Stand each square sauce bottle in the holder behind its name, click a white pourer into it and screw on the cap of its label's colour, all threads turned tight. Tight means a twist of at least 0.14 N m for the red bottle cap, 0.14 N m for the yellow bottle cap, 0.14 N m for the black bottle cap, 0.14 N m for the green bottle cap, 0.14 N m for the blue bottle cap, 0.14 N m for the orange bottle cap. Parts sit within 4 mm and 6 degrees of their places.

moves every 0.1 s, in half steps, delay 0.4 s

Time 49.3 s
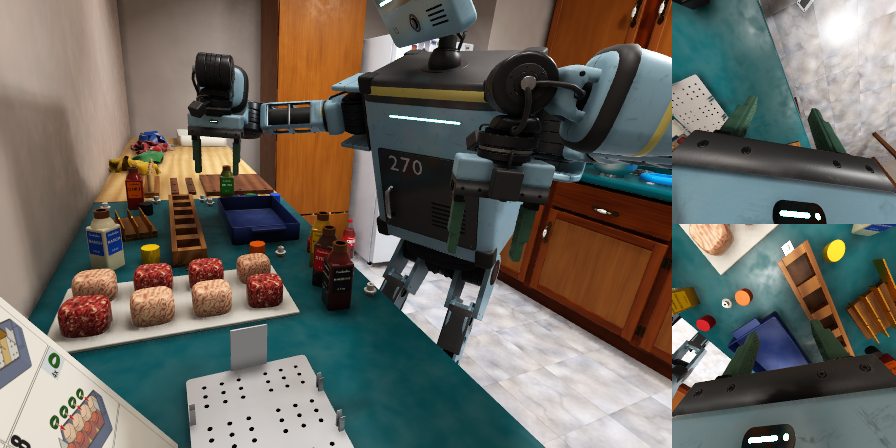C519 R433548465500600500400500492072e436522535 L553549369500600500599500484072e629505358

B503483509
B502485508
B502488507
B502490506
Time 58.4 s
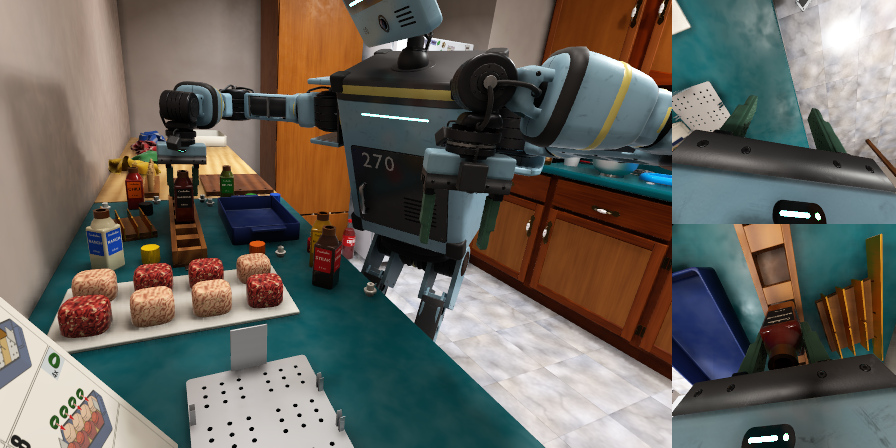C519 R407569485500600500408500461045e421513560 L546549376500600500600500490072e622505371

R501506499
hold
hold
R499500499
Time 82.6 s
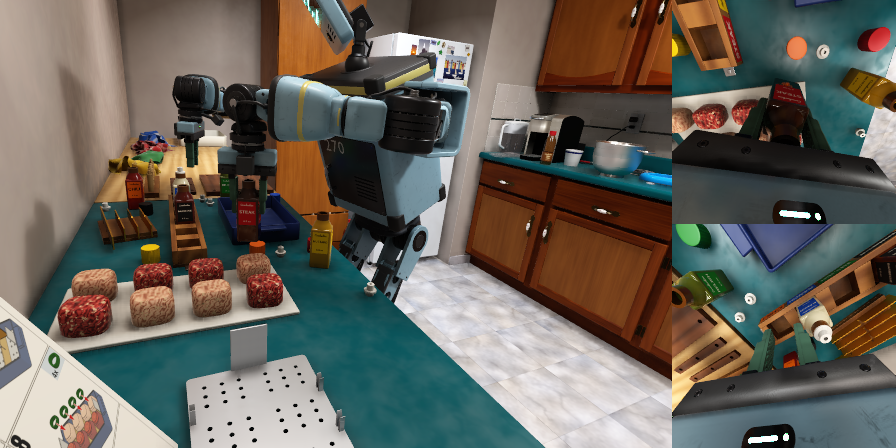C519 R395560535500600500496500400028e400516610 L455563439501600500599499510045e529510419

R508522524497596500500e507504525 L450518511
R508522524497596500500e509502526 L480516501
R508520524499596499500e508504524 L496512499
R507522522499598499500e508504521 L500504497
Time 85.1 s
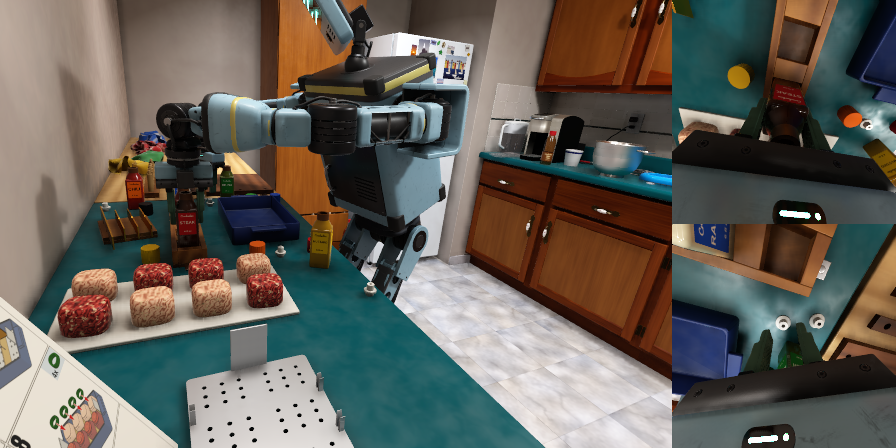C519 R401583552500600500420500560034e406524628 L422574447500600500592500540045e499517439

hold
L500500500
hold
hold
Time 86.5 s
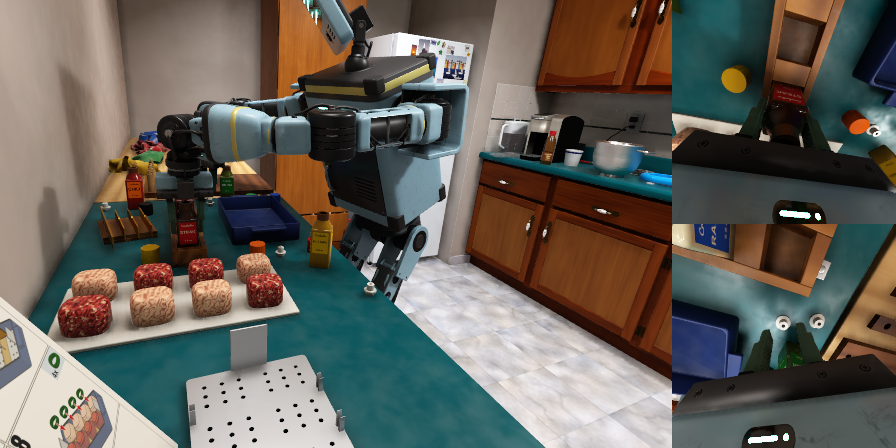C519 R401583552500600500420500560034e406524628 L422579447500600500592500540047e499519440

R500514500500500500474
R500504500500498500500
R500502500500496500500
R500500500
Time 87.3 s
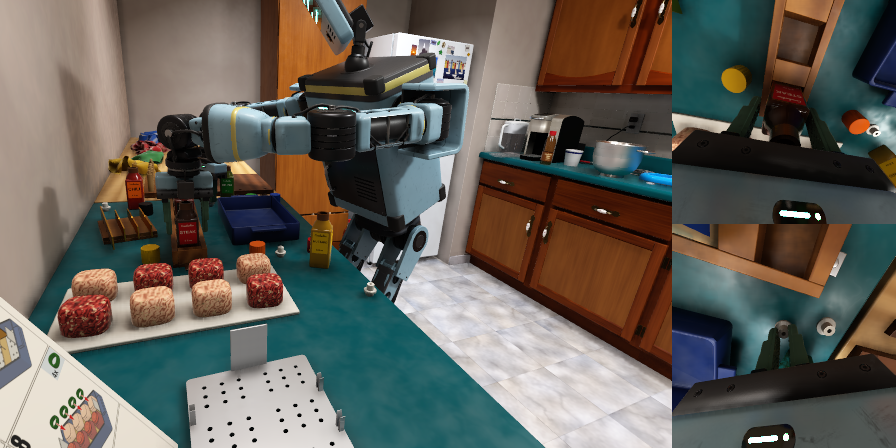C519 R402591553500600500420500560014e407527628 L422579447500600500592500540063e499519440

R500434482 L501430501
R504416463 L507408501
R503414436 L534406501500504500500
R504424415e468482413 L567424503501508499500e555460450
R507436399e471484394 L596456503501516499500
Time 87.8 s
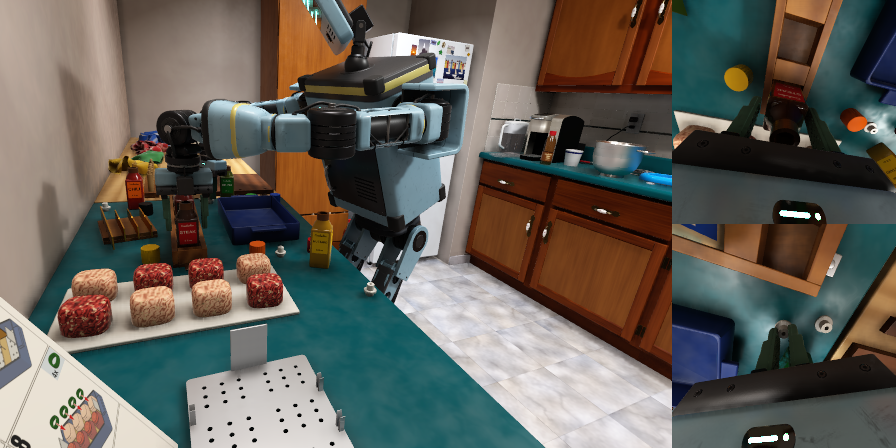C519 R402589553500600500420500560014e407526628 L422577447500600500592500540063e499518439

R508446392e478484389 L615486506500524500510
R508456389e486486386 L624504509500528500500
R506460388499502501500e495482386 L624506509501528499500
R506462388 L624508509500528497500
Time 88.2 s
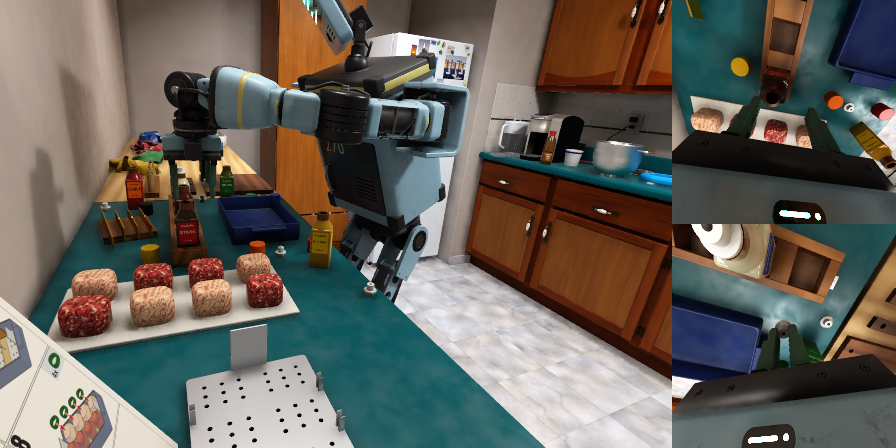C519 R402570540500600500420500560014e402522616 L429557448500600500593500538063e505509433

R506462388 L622508510500526497500
R505462389 L622506510501528499500
R507464393 L622506507501528499500
R505472410 L619508507501524499500
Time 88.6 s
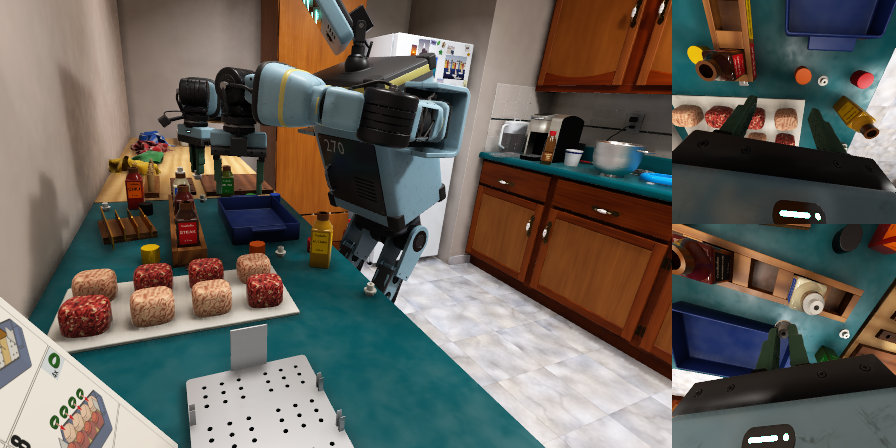C519 R404561520501600500420500560014e399519591 L451556449499600500598501522073e525509420

R503482433 L608510508501518499500e596500492
R501500463 L578514508501510499500
R499514486 L543520506
R497516497 L517520502
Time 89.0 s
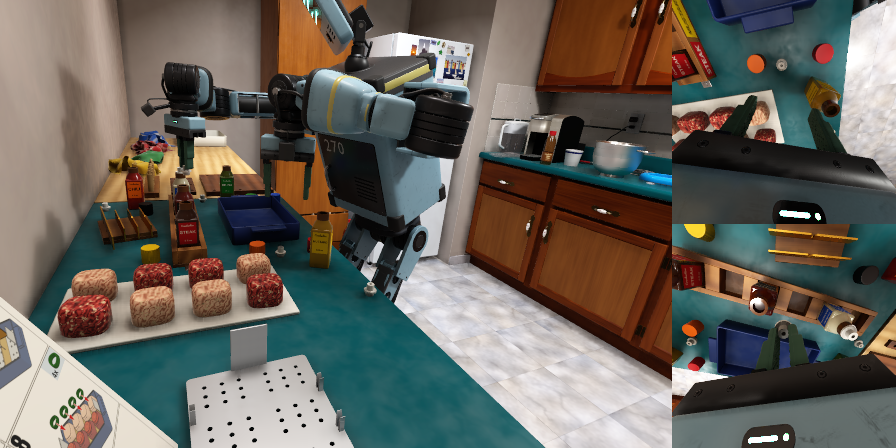C519 R405552493501600500420500560014e403514567 L479557451499600499600501500073e547511413

R497510500 L506514500
hold
hold
hold
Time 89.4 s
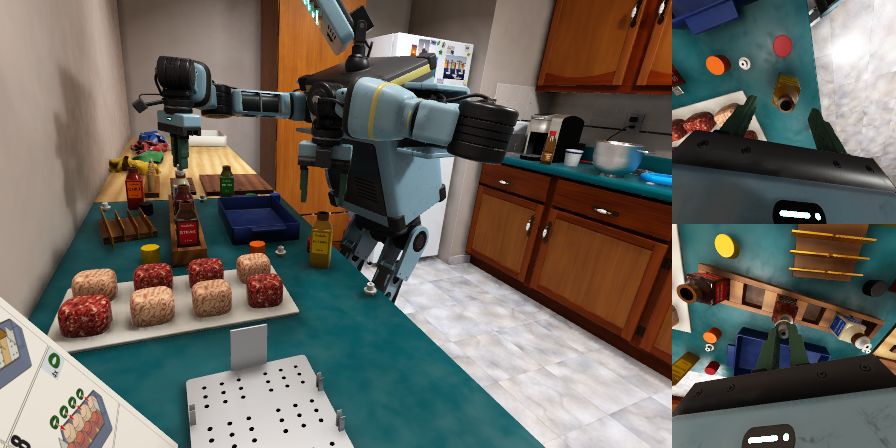C519 R406551483500600500420500560014e407512558 L496559452499600500600501491073e563512412

hold
R503510505
R508518509
R508520509 L499502501
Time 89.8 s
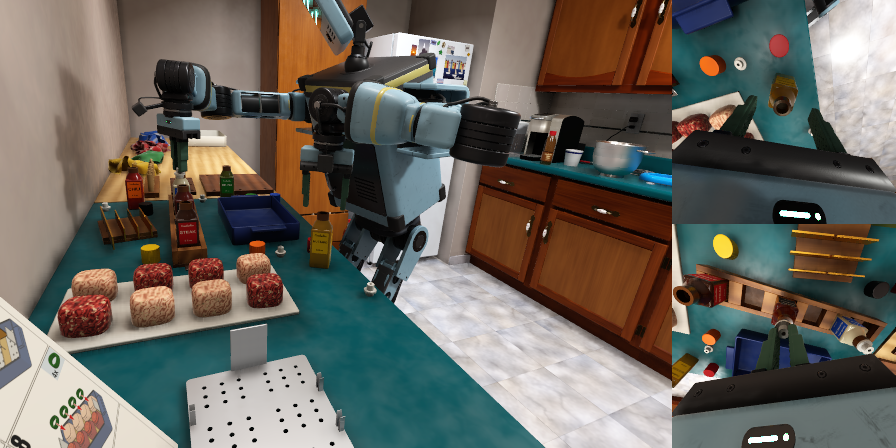C519 R405552483500600500420500560014e407513558 L497561452500600500600500491073e563512412

R504518504
R501518501 L500500500
R500516500
R500512500e499498504
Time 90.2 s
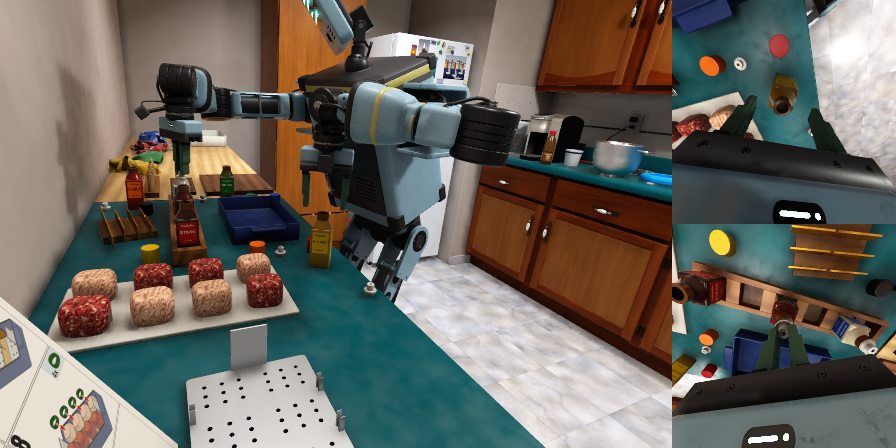C519 R406554484500600500420500560014e406514559 L497561452500600500600500491073e563512412

R500508500
hold
hold
R500514500
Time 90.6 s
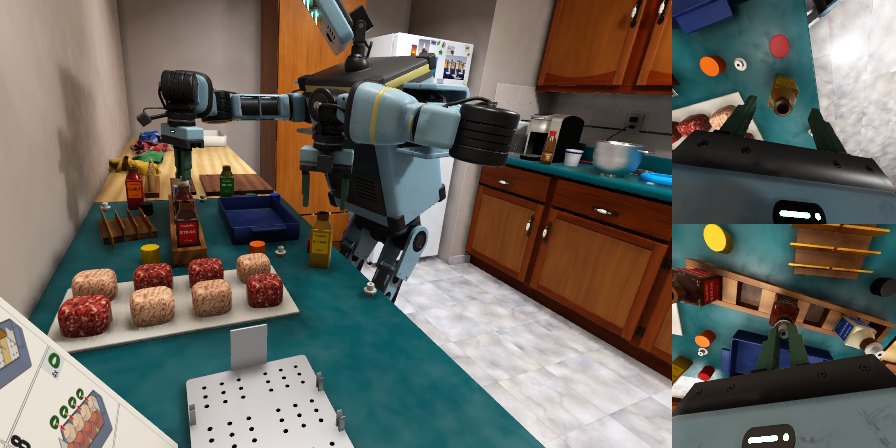C519 R407558485500600500420500560014e406516560 L497561452500600500600500491073e563512412

R500528500
R500536500
R500544500
R500538500
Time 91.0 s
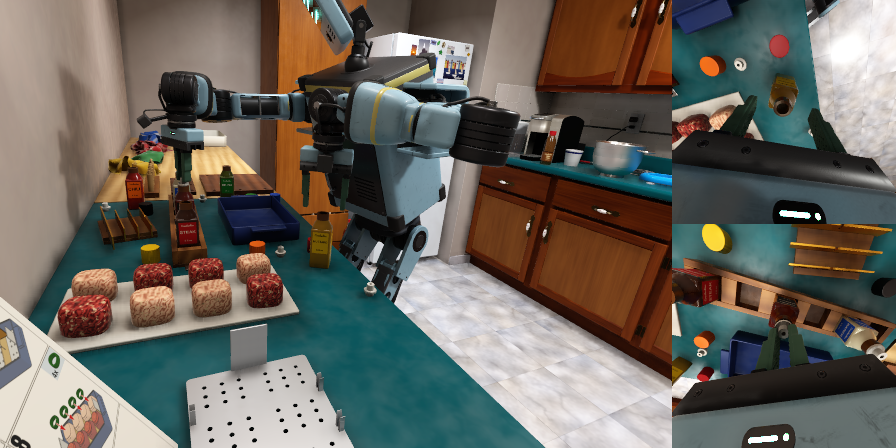C519 R407559485500600500420500560014e406516560 L497561452500600500600500491073e563512412

hold
hold
R501520501 L495532490
R501506501503500500515 L493566483500498500500
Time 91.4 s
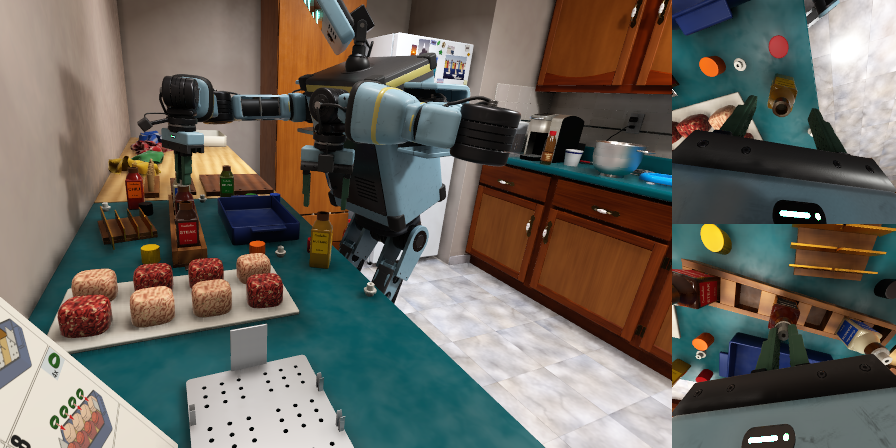C519 R407561485500600499420501560014e406517560 L497561453500600500600500491073e563512412

R500504500 L495584488
R501504499 L497580495
L499558499
L501530499500500500467
L500512500500502500500
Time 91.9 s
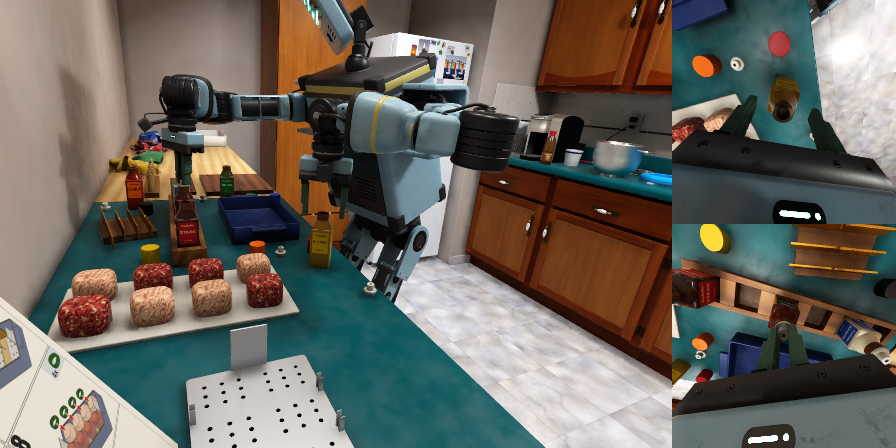C519 R406561485500600499420500560020e406517560 L497568451500600500600500492073e564516412

L500504500500504500500
L500500500500504500500
hold
hold
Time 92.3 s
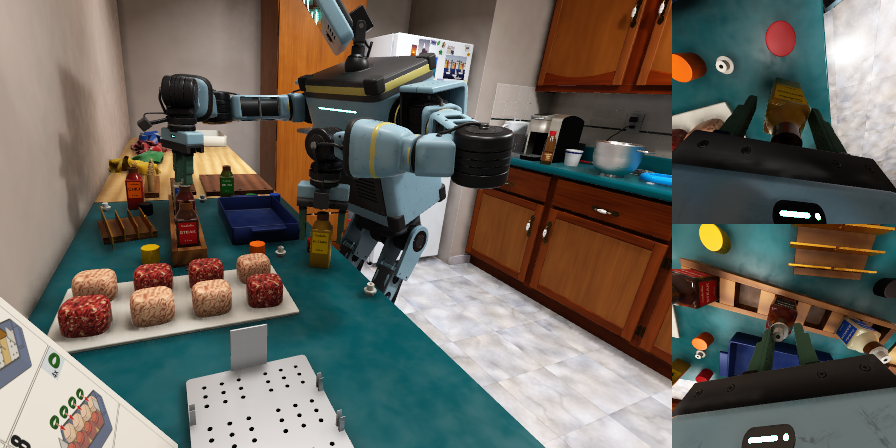C519 R407561485500600500420500560028e406517560 L497581450500600500600500492073e564521413

L500500500500500500493
L500500500500500500504
hold
hold
R500486500 L500482500e499486499
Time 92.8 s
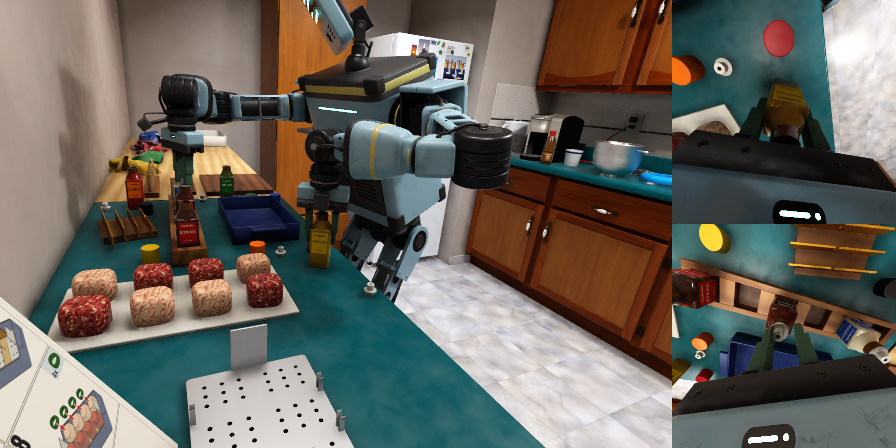C519 R407561485500600500420500560028e406517560 L497581450500600500599500490045e564522413

R497464503 L496462502e494478497
R485430514 L478436515500498500500e467472498
R466412529501504501500e491434522 L456424531500496500500e436470499
R436428553501512501500e484440545 L429432544499490499500e402474504
R413460573500522500500e480470565 L407454551500484500500e380482514
R403498582500526497500e479500572 L392476551500480500500e375490526
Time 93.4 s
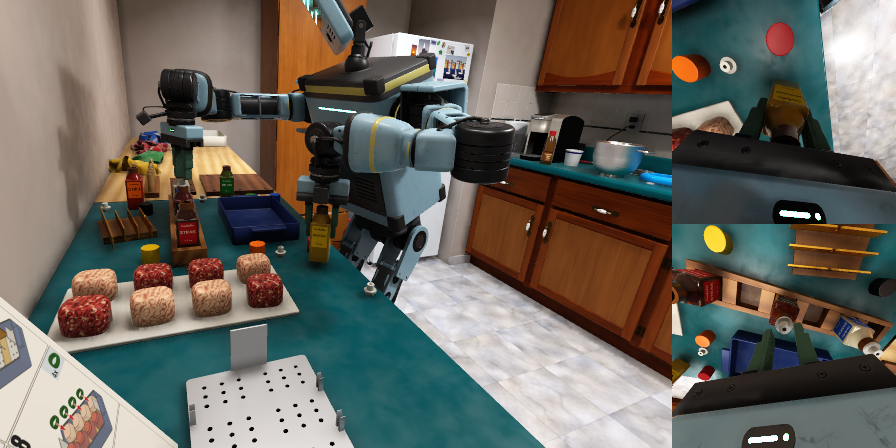C519 R406556485500600500420500560028e406515560 L496576451500600500600500490045e564519413

R399516584500530500540e480510571 L388488547500476500500e380494535
R401528584500530500540e484516566 L385496539500474500500e389498543
R404534583500530500537e489518560 L383502529500474500500e398500548
R403532582500530500500e493514553 L378500520500474503500e407496553
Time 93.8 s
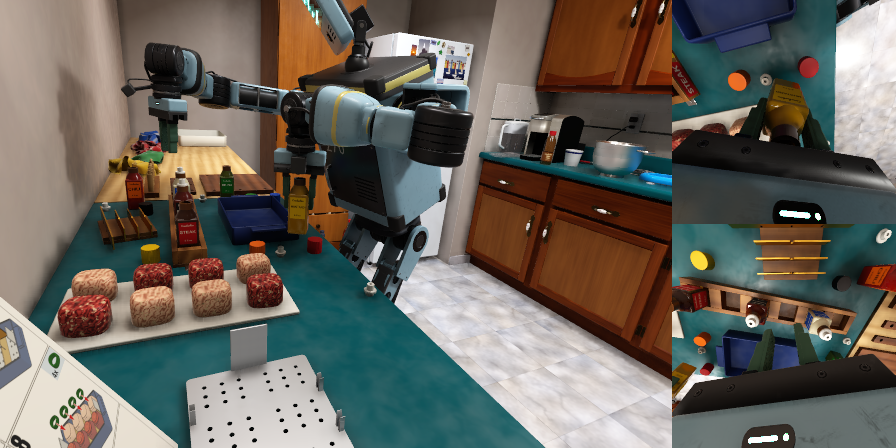C519 R394543495499600500426500567028e403505569 L482564459500600500600500497045e545514414

R404536581500530500500e494514543 L377502511500476503500
R407534578500526500500e498512536 L377502500499476501500
R415534571501520501500e498510523 L379502494499476501500
R441528552501512501500 L389500486500480503500
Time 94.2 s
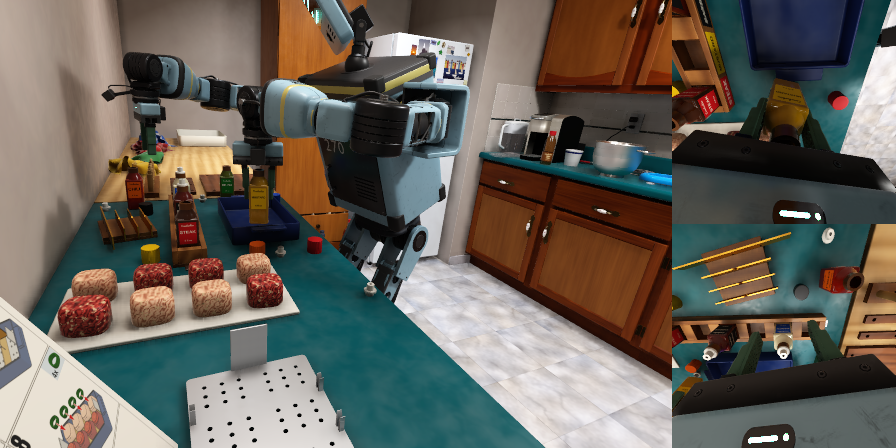C519 R371549516500600500445500583071e399508583 L454563468501600500598499518045e520513423

R468526530 L401504482500486503500
R485518511 L424508480499492501500
R495514503 L451514486499496501500
R500510500 L474518490
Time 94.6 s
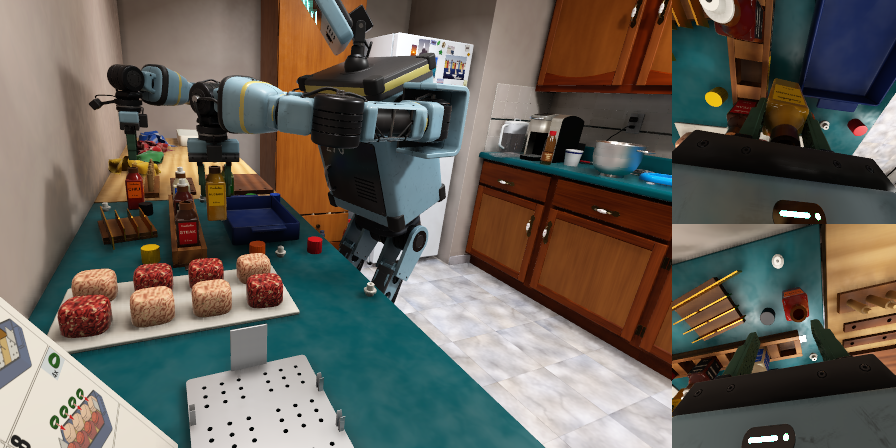C519 R352556532500600500460500592072e398510591 L429563469501600500594499535045e501512437

L491514492
L498510496
L500504497
hold
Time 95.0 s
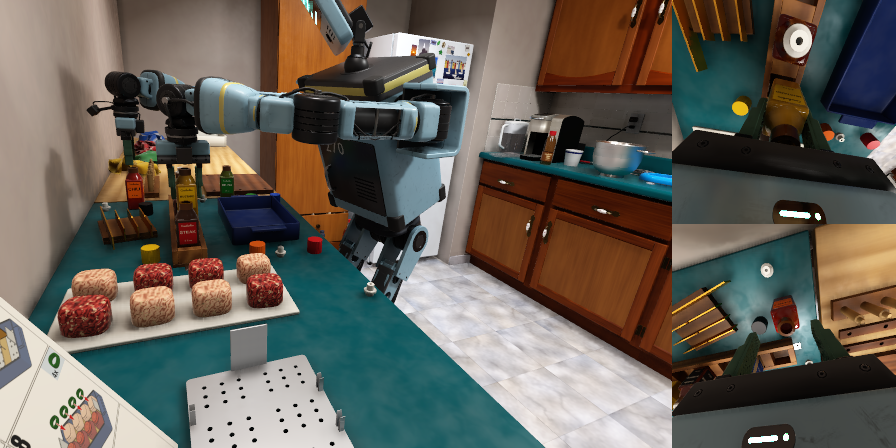C519 R348560534500600500461500592072e398512591 L415565466501600501592499540045e490513450

hold
L501508499
L500518497
L500528497
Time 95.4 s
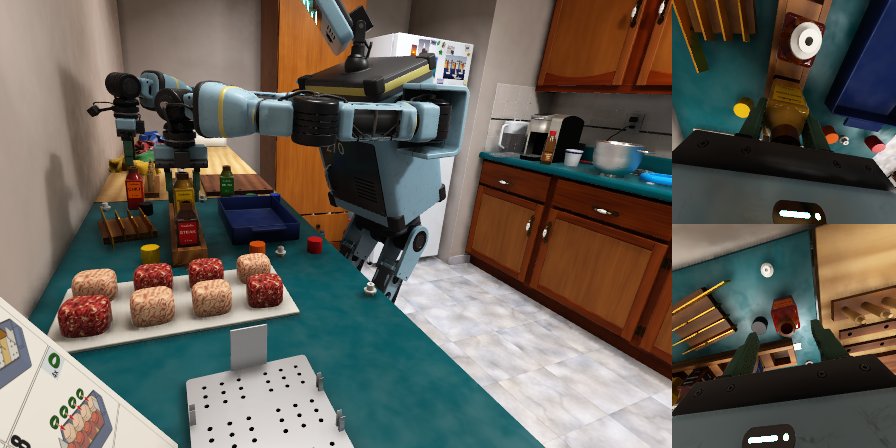C519 R349560534500600500461500592072e398513591 L414567465500600500592499540045e490514451

L500534500
L501540501e500516503
L500540500e499514504
L500530500
L500520500
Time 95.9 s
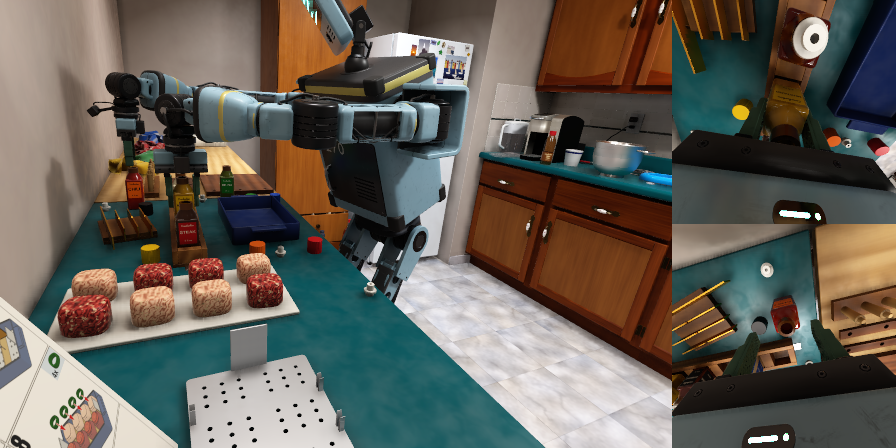C519 R349560534500600500461500592072e398513591 L414570465500600500592500540045e490516451

R500500500 L500504500
hold
hold
hold
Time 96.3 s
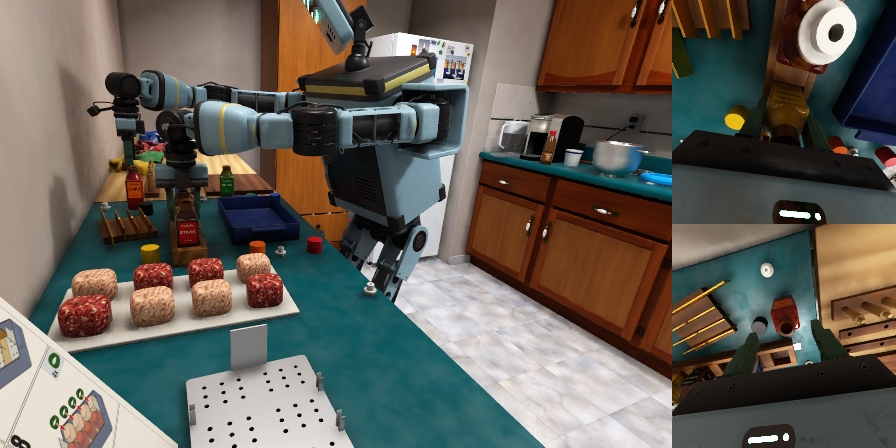C519 R349560534500600500461500592072e398512591 L414579465501600500592499540045e490520452

L500500500500500500500
hold
hold
hold
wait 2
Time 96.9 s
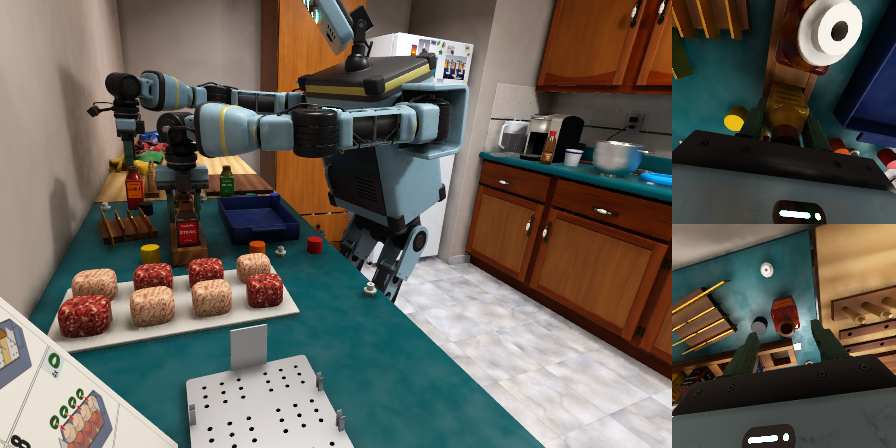C519 R349560534500600500461500592072e398513591 L414580465500600500592500540045e490520452

L500498500
hold
R501508501 L500500500500500500518
R504536504500498500500
R507566507
R506584505500498500500
R501580501
R501556499
R501528499499500499467
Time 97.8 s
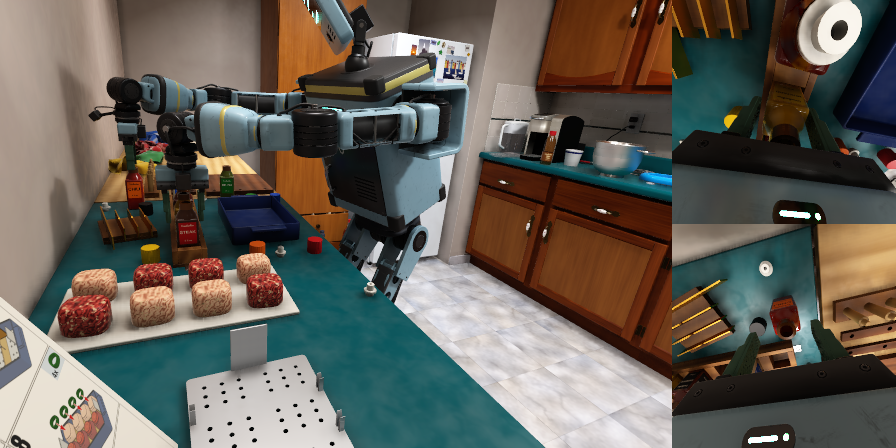C519 R349565535500600500460499592072e398514592 L414580465500600500592500540063e490520452

R500510500499502499500
R500502500500504500500
hold
hold
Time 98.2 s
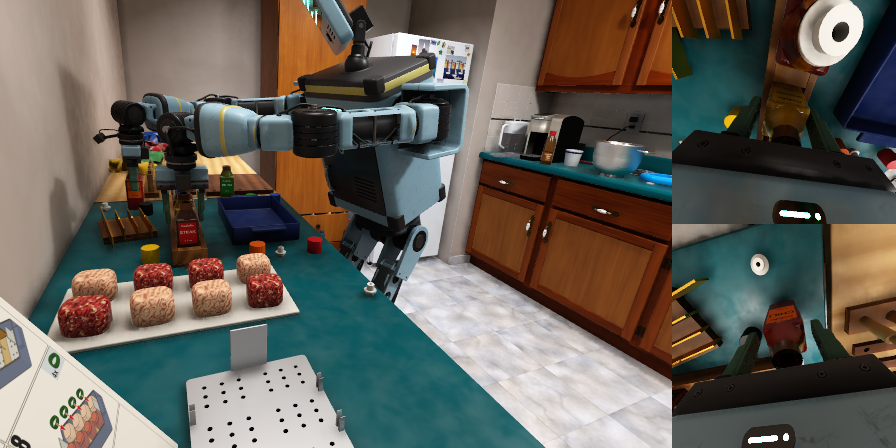C519 R350580535500600501460499592072e399521593 L414580465500600500592500540063e490520452

R500500500
R500500500500500500493
R500500500500500500504
hold
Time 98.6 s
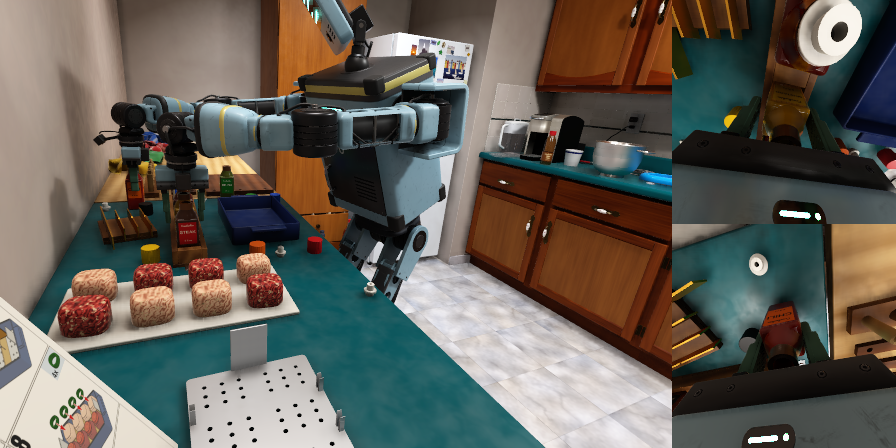C519 R350580535500600500461500592045e399522593 L414580465500600500592500540063e490520452

hold
R500484500 L500484500
R504464501500496500500 L500462500
R521444503499480501500e497472524 L501424499
R540438503500458500500e498470533 L510400498500504500500
R548450506501438499500e501480535 L541416496500518500500
R551470506501426499500e500488533 L576456493500534500500
R553480504501416499500e502492534 L598492486500554500500
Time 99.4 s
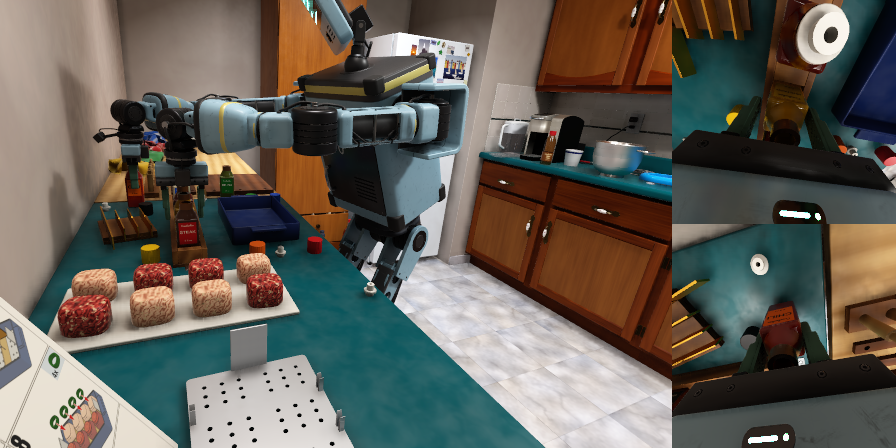C519 R350577535500600501460500592045e399521594 L414576465500600500592500540063e490518451

R555484504501410499500e503494532 L610518485501572499472
R558488507501408499500e505496531 L615536488500582497500
R558490507501408499500e504496528 L615538488500584500500
R558492507501410499500e504498525 L615540488501584499500
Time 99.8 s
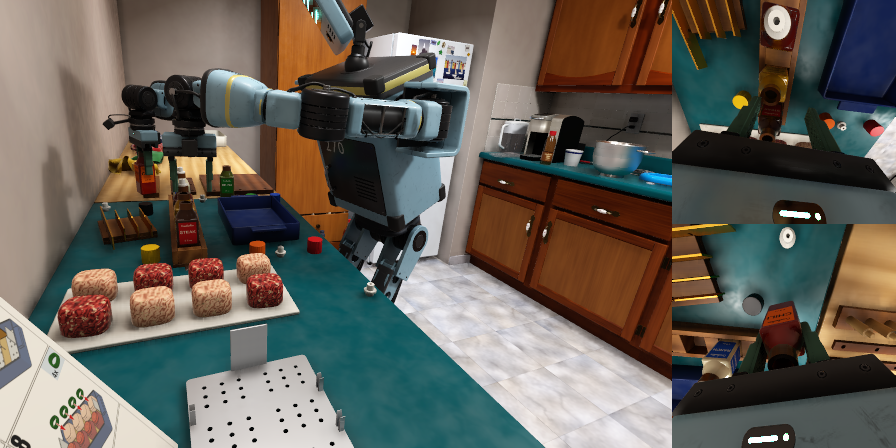C519 R360567536500600500426500568045e399516601 L422560464499600500596501528063e496510442

R560494505503414500500e504498522 L615542488500584497500
R550496504500440500500 L608546490501576499500
R539508505501470499500 L600558490501564499500
R521514503501490499500 L570560493501540499500
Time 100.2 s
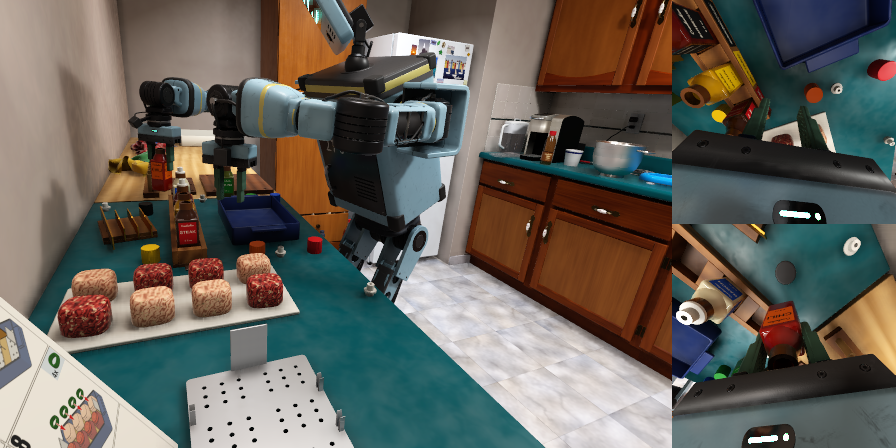C519 R372564537500600500400500506045e400515608 L445565461499600499596501472035e515514426

R507512501 L532554497
R500508500 L510540498e507512498
L500522500
L500508500
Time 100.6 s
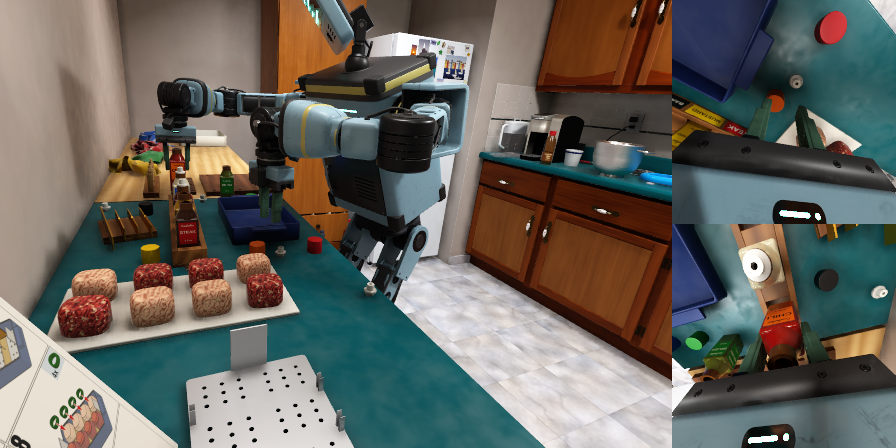C519 R383564538500600500408500462045e400515612 L468575459500600500567500426035e534519417

L500502500
hold
hold
R497508500
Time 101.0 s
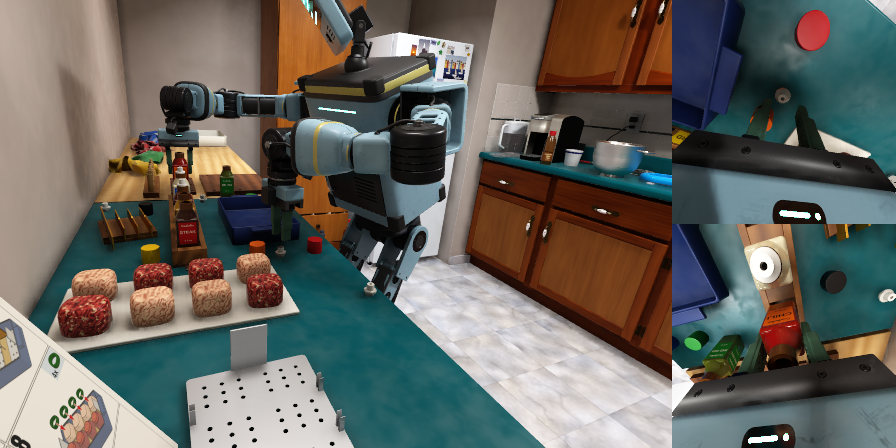C519 R384567539500600500408500461045e400517612 L473583458500600500562500421035e537523416

R497518500500498500500
R497528500
R499536501
R500540500
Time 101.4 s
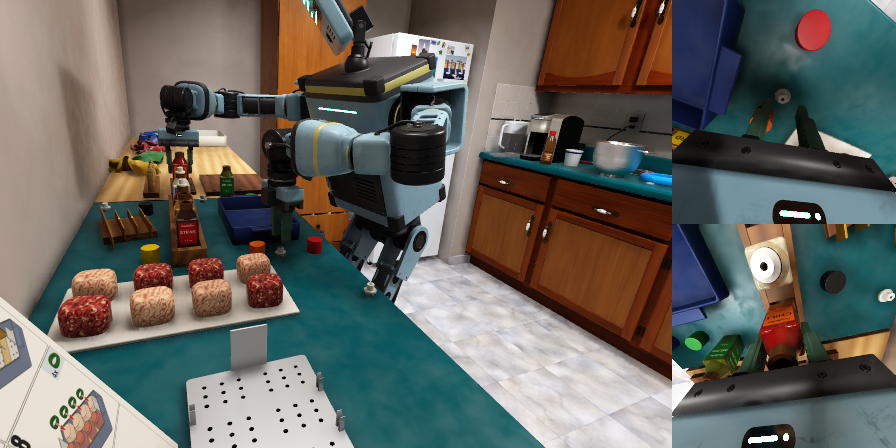C519 R384566538500600500408500461045e400516612 L473584458500600500562500421035e537523416

R500540500
R500530500
R501518499
hold
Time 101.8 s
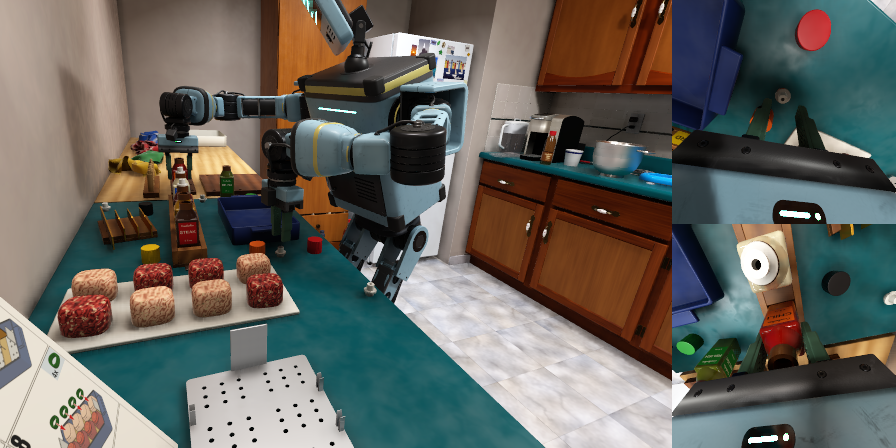C519 R383572539500600500408500460045e401519612 L473584458500600500562500422035e537523416

L500502500
hold
hold
R500504500 L499514501500504500500
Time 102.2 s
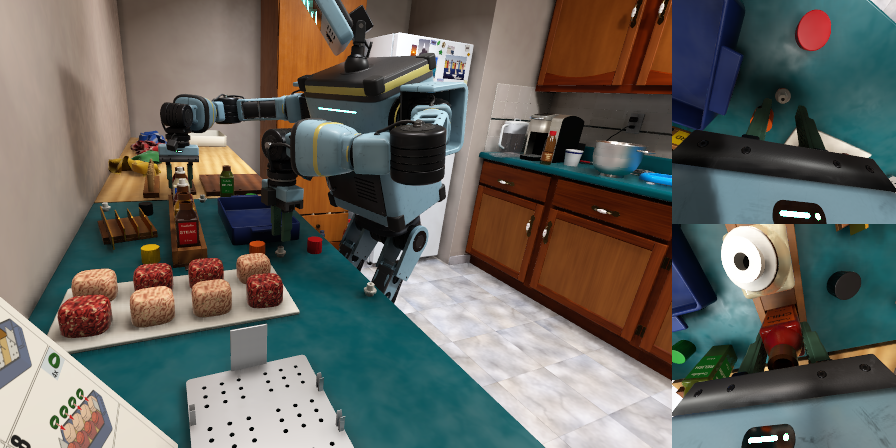C519 R383578539500600500408500460045e401521612 L473583458500600500562500422035e537523416

R500502500500500500518 L499528504
L500536503500504500500
L500536500
L500526500
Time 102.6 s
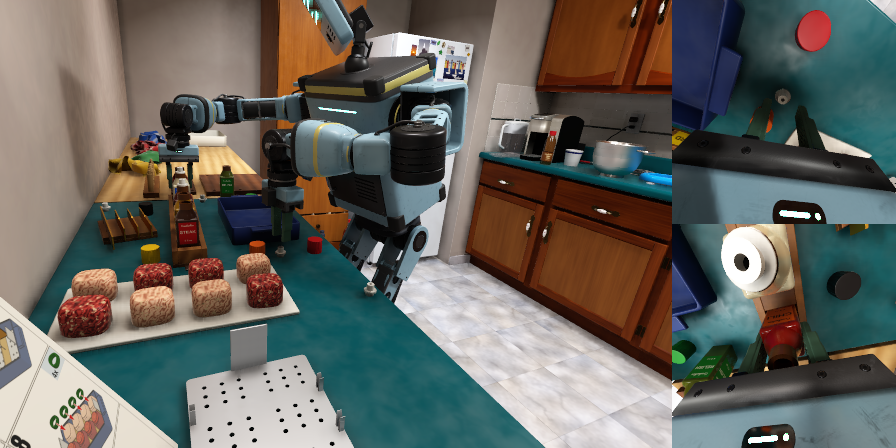C519 R383578539500600500408500460045e401521612 L473584458500600500562500422035e537523416

L499512501500500500474
L500504500500496500500
L500502500
L500500500500496500500
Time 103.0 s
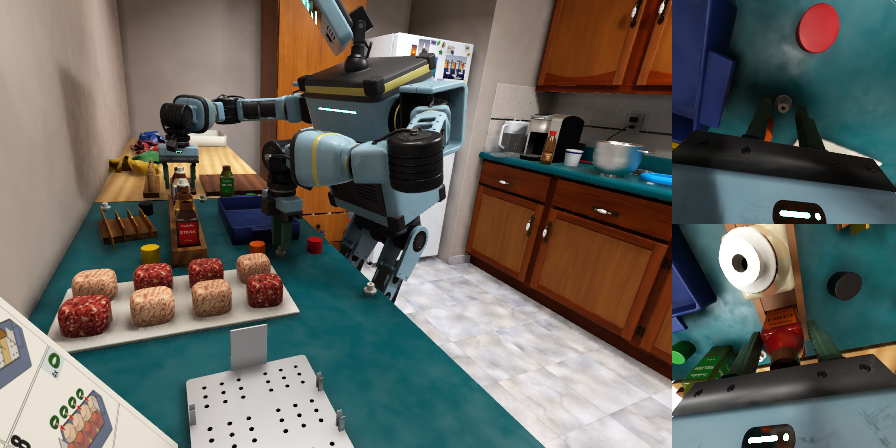C519 R383578539500600500408500460063e401521612 L473591459500600500560500420035e537526417

hold
hold
hold
hold
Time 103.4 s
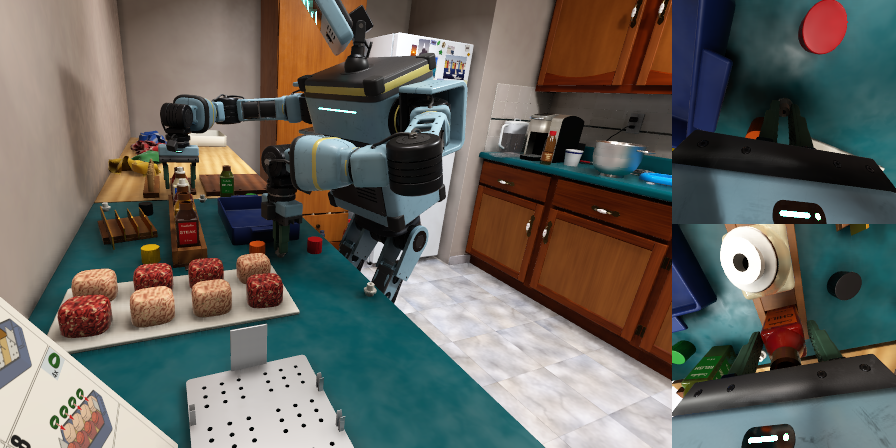C519 R383578539500600500408500460063e401521612 L473592459500600500561500421014e537527417

R500482500 L500484500
R500458500e499478501 L496462499
R500424500e499464501 L480432501
R502404507500506500500 L461412505500496500500
R510428531500530500500 L435410507499484499500
